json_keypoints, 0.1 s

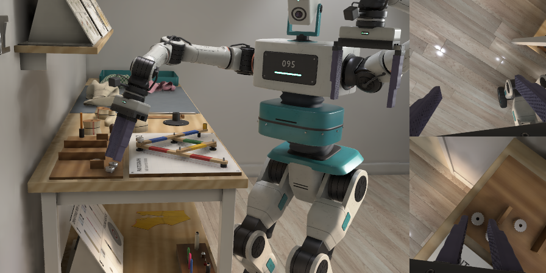R 693 -224 58, 37 -7 -93, -18 -98 0, 34. L 426 370 273, 0 0 -100, 0 -100 0, 128. Base. Camera 1542 821 452, -74 -62 -24, -65 76 3
{"right": {"points": [648.6, -215.0, 169.1, 697.7, -197.1, 57.8, 687.8, -250.4, 58.0]}, "left": {"points": [426.1, 370.1, 392.9, 426.4, 296.0, 272.9, 426.1, 444.0, 272.9]}, "base": [0.0, 0.0, 0.000]}

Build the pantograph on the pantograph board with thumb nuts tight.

{"right": {"points": [649.5, -215.3, 166.7, 698.7, -197.4, 55.4, 688.7, -250.7, 55.6]}, "base": [0.0, -0.1, 0.000]}
